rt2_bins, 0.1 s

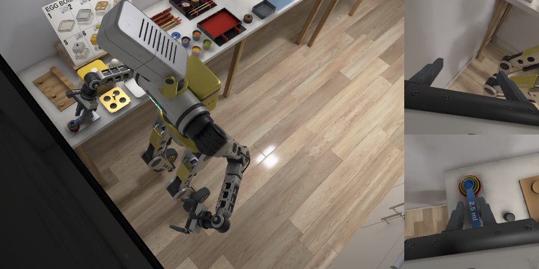R 315 -359 823, 57 5 -82, 10 -100 0, 30. L 227 287 804, 41 -71 -57, -87 -50 0, 110. Base. Camera 406 487 2070, -35 -30 -89, -77 64 9

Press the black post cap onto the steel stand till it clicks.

0 127 126 134 128 128 128 185 128 128 128 128 128 128 0 128 128 128
